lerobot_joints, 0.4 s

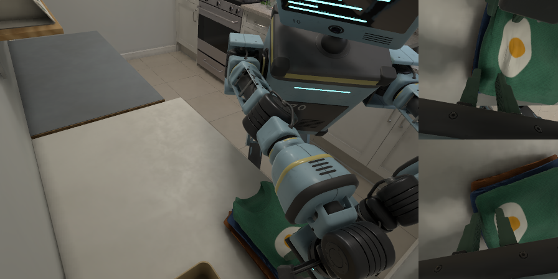R joints 126 -5 -120 20 -57 104 75, 630 -122 84, -31 -10 -95, -74 -59 30, 24. L joints 116 9 -83 68 -80 79 -171, 570 -45 85, -9 -36 -93, -74 -60 31, 24. Torso joints 365. Base. Camera 883 -326 626, -76 -1 -65, -7 100 6
{"right_j1.pos": 125.6, "right_j2.pos": -5.1, "right_j3.pos": -120.3, "right_j4.pos": 20.4, "right_j5.pos": -57.5, "right_j6.pos": 103.8, "right_j7.pos": 75.2, "right_grip.pos": 21, "left_j1.pos": 116.4, "left_j2.pos": 9.4, "left_j3.pos": -83.4, "left_j4.pos": 68.4, "left_j5.pos": -79.7, "left_j6.pos": 78.8, "left_j7.pos": -171.4, "left_grip.pos": 22, "t1.pos": 365.3, "forward.pos": 0.0, "left.pos": 0.0, "turn_left.pos": 0.0}

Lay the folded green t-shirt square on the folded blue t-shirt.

{"right_j1.pos": 132.4, "right_j2.pos": 2.8, "right_j3.pos": -117.6, "right_j4.pos": 36.9, "right_j5.pos": -56.2, "right_j6.pos": 97.8, "right_j7.pos": 82.1, "right_grip.pos": 21, "left_j1.pos": 120.7, "left_j2.pos": 8.9, "left_j3.pos": -84.0, "left_j4.pos": 70.6, "left_j5.pos": -81.6, "left_j6.pos": 81.0, "left_j7.pos": -168.1, "left_grip.pos": 22, "t1.pos": 365.3, "forward.pos": 0.0, "left.pos": 0.0, "turn_left.pos": 0.0}
